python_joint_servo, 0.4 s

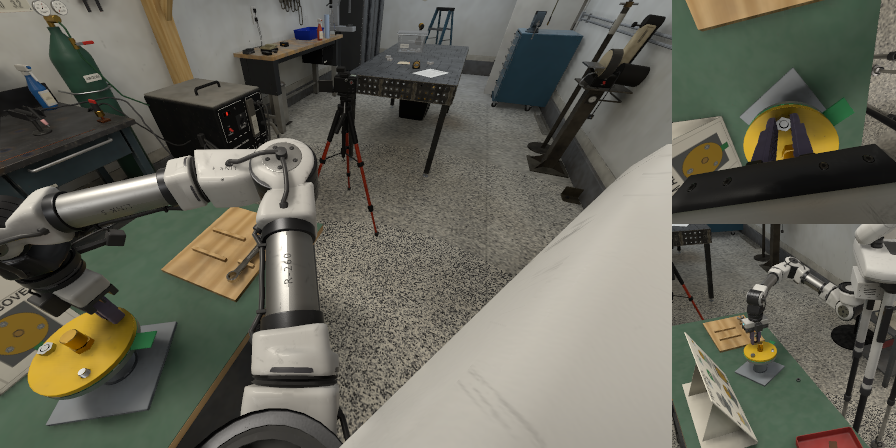R joints 37 108 -88 110 -73 86 130, 671 158 131, 0 0 -100, -83 -56 0, 19. Torso joints 678. Base. Camera 237 -49 575, 59 -43 -68, -59 -81 0
arm.servo_j([0.641, 1.886, -1.534, 1.927, -1.265, 1.499, 2.263])
arm.gripper.move(0.019)
torso.move(0.678)
base.move(0.000, 0.000, 0.000)

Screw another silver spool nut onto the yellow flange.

arm.servo_j([0.642, 1.903, -1.546, 1.924, -1.245, 1.480, 2.472])
arm.gripper.move(0.031)
